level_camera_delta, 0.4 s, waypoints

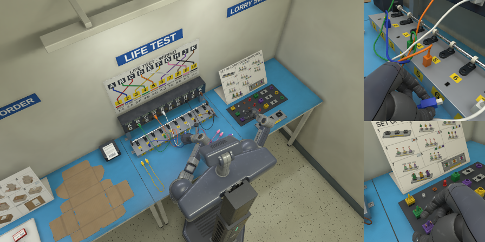R 381 1680 1116, -61 76 21, 32 0 95, 12, tips 15 28 124, 15 66 125, 7 43 74, -10 40 66, -21 39 60. L -56 1806 1044, -6 75 66, 99 -6 16, 1, tips 16 -35 124, 16 -57 125, 7 -45 63, -10 -43 56, -22 -42 51. Base. Camera 1855, -4 84 54, 100 5 0

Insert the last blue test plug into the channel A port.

R500500500500500500499t499501500i500500500m500500500r500500500l500500500 L523438514525539497499t501481493i503518493m500500500r500500500l500500500 B500500500
